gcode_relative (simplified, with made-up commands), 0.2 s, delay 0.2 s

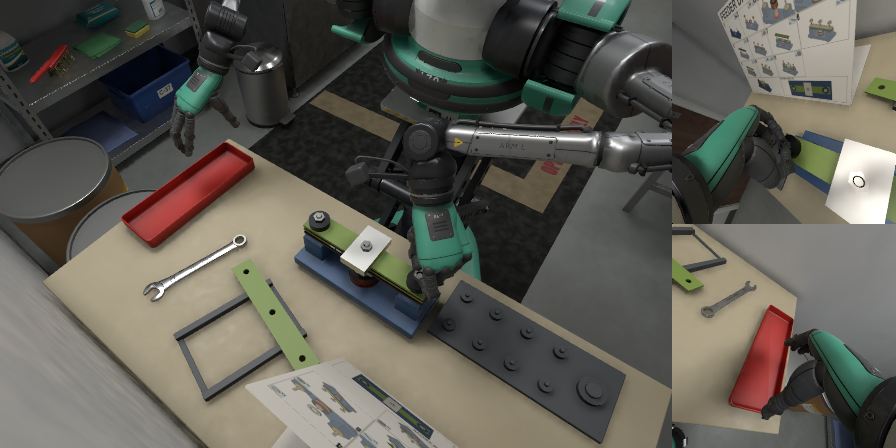R 403 -341 956, 0 1 -100, 98 -19 0, 96, tips 15 -12 123, 21 106 124, 4 106 125, -13 107 122, -28 104 102. L 442 179 958, 0 -2 -100, -65 -76 1, 4, tips 18 -33 106, 18 -59 107, 7 -45 63, -10 -43 56, -22 -42 51. Base. Camera 772 282 1542, -46 -38 -80, -60 80 -3

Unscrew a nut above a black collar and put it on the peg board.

T2 G91 G1 X-0.6 Y0.0 Z-0.2 A0.2 B0.2 C0.3 S0.0
